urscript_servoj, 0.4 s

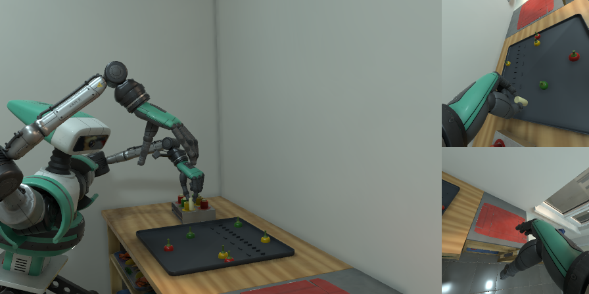R joints 22 119 34 92 114 -88 17, 458 -382 392, 0 0 -100, 100 0 0, 96, tips 15 -12 123, 21 106 124, 4 106 125, -13 107 122, -28 104 102. L joints 103 93 -72 112 108 -69 -20, 484 354 130, 1 0 -100, -77 64 -1, 5, tips 15 -32 124, 15 -61 126, 6 -44 69, -10 -41 61, -21 -40 55. Torso joints 131. Base. Camera 551 -1578 579, 3 99 -13, 100 -3 -3
servoj([0.3840, 2.0744, 0.5912, 1.6035, 1.9959, -1.5421, 0.3027]) # right
rq_move(0) # right
set_thumb([0.015, -0.012, 0.123]) # right
set_index([0.021, 0.106, 0.124]) # right
set_middle([0.004, 0.106, 0.125]) # right
set_ring([-0.013, 0.107, 0.122]) # right
set_little([-0.028, 0.104, 0.102]) # right
servoj([1.8000, 1.6219, -1.2510, 1.9599, 1.8930, -1.1979, -0.3547]) # left
rq_move(241) # left
set_thumb([0.015, -0.032, 0.124]) # left
set_index([0.015, -0.061, 0.126]) # left
set_middle([0.006, -0.044, 0.069]) # left
set_ring([-0.010, -0.041, 0.061]) # left
set_little([-0.021, -0.040, 0.055]) # left
set_torso([0.131])
set_base([0.000, 0.000, 0.0000])

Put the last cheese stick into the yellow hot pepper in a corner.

servoj([0.3850, 2.0783, 0.5940, 1.5984, 1.9983, -1.5448, 0.3008]) # right
servoj([1.8521, 1.6816, -1.2780, 1.7139, 1.9986, -1.3309, -0.6435]) # left
rq_move(255) # left
set_thumb([0.015, -0.036, 0.123]) # left
set_index([0.016, -0.057, 0.124]) # left
set_torso([0.130])
set_base([0.000, 0.000, -0.0002])
